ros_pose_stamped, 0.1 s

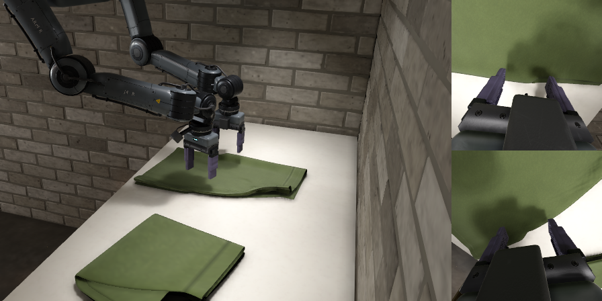R 473 -41 70, 0 0 -100, 97 -25 0, 79. L 479 160 66, 0 0 -100, -100 2 0, 78. Base. Camera 951 -1037 658, -34 84 -43, 92 38 3
right_pose: {position: {x: 0.4727, y: -0.0407, z: 0.0699}, orientation: {x: -0.792, y: -0.611, z: 0.000, w: 0.001}}
right_gripper: {position: 0.0785}
left_pose: {position: {x: 0.4785, y: 0.1603, z: 0.0658}, orientation: {x: 0.701, y: -0.713, z: 0.000, w: 0.000}}
left_gripper: {position: 0.0784}
base: {forward: 0.0000, left: 0.0000, turn_left: 0.000}

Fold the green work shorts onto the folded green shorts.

right_pose: {position: {x: 0.4747, y: -0.0397, z: 0.0579}, orientation: {x: -0.759, y: -0.652, z: 0.000, w: 0.001}}
left_pose: {position: {x: 0.4785, y: 0.1603, z: 0.0548}, orientation: {x: 0.701, y: -0.713, z: 0.000, w: 0.000}}
base: {forward: 0.0001, left: 0.0000, turn_left: 0.000}
